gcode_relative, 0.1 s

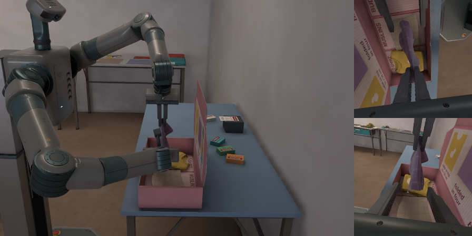R 548 -139 187, -3 94 -34, 100 3 0, 70. L 546 -45 271, -1 35 -94, -100 -3 0, 8. Base. Camera 608 -1289 752, 0 94 -34, 100 1 3

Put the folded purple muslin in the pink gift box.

T1 G91 G1 X0.2 Y-3.0 Z0.8
T2 G91 G1 X-0.8 Y-0.1 Z0.0 A0.0 B0.1 C-0.5 S5.4
